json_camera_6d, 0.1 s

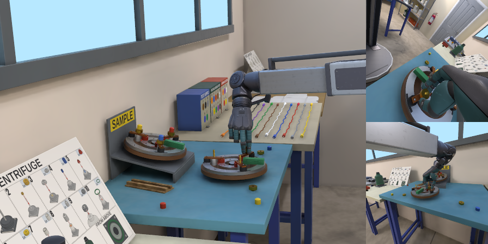R 208 86 1686, 5 98 21, -16 22 -96, 17, tips 14 31 121, 24 63 123, 6 63 123, -8 31 76, -18 32 68. Base. Camera 1369, -4 -98 -21
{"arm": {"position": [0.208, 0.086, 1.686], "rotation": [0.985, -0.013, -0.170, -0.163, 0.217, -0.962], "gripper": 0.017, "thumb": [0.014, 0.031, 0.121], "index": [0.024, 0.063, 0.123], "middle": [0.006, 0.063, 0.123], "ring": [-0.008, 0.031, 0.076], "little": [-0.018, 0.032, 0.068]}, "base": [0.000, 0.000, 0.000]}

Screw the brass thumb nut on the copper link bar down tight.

{"arm": {"position": [0.208, 0.086, 1.685], "rotation": [0.827, 0.081, -0.556, -0.560, 0.200, -0.804], "gripper": 0.002, "thumb": [0.017, 0.044, 0.118], "index": [0.023, 0.056, 0.121], "middle": [0.006, 0.056, 0.121], "ring": [-0.008, 0.030, 0.072], "little": [-0.016, 0.031, 0.064]}, "base": [0.000, 0.000, 0.000]}
